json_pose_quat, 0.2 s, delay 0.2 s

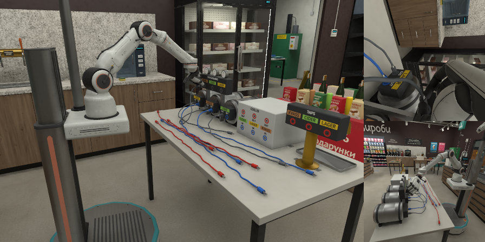R 780 449 1026, 73 15 -67, -20 98 0, 1, tips 27 52 154, 25 84 156, 9 64 89, -15 62 79, -32 60 72. Base. Camera 108 -1267 1362, 27 91 -32, 96 -29 -1
{"arm": {"position": [0.780, 0.449, 1.026], "rotation": [0.404, -0.090, 0.909, 0.042], "gripper": 0.001, "thumb": [0.027, 0.052, 0.154], "index": [0.025, 0.084, 0.156], "middle": [0.009, 0.064, 0.089], "ring": [-0.015, 0.062, 0.079], "little": [-0.032, 0.060, 0.072]}, "base": [0.000, 0.000, 0.000]}

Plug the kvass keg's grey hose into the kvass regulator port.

{"arm": {"position": [0.778, 0.445, 1.028], "rotation": [0.405, -0.088, 0.909, 0.041], "gripper": 0.000, "thumb": [0.028, 0.076, 0.141], "index": [0.030, 0.062, 0.144], "middle": [0.009, 0.065, 0.087], "ring": [-0.015, 0.062, 0.078], "little": [-0.031, 0.060, 0.071]}, "base": [0.000, 0.000, -0.001]}
